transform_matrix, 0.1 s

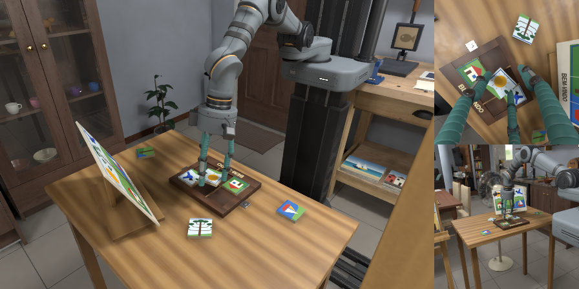R 733 70 69, 21 1 -98, 94 26 21, 68. Base. Camera 1178 521 555, -62 -59 -52, -68 73 -1
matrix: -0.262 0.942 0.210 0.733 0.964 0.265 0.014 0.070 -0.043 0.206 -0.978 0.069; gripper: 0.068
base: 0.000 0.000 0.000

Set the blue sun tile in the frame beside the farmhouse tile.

matrix: -0.064 0.972 0.227 0.745 0.996 0.076 -0.041 0.103 -0.057 0.224 -0.973 0.062; gripper: 0.062
